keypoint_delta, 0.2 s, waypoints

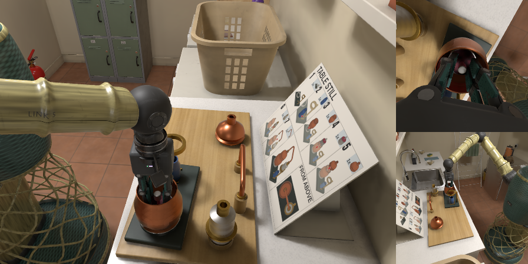R -88 527 431, 0 100 0, -100 0 2, 28. Camera 647, 0 63 78, 100 -1 0

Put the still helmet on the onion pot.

R500495499500500502500500501
